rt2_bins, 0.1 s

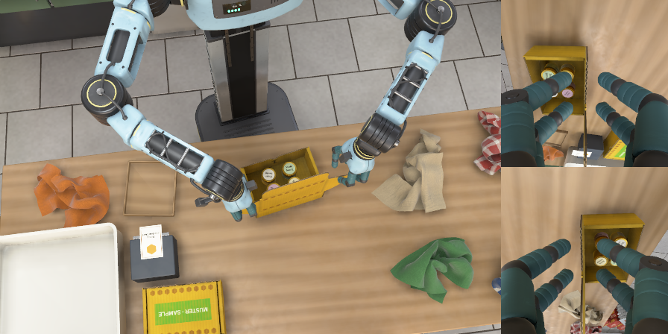R 543 -148 229, -2 17 -98, -100 -2 2, 26, tips 18 -21 131, 19 21 131, -19 21 131, -19 -20 131. L 536 121 228, -1 -18 -98, 100 4 -2, 25, tips 19 21 131, 19 -21 131, -19 -20 131, -19 21 131. Base. Camera 863 -200 1411, -32 7 -94, 27 96 -2

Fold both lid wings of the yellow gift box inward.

0 128 128 128 128 128 128 196 128 128 128 128 128 128 128 128 128 128 128 128 128 128 128 128 128 128 195 128 128 128 128 128 128 128 128 128 128 128 127 128 128 128
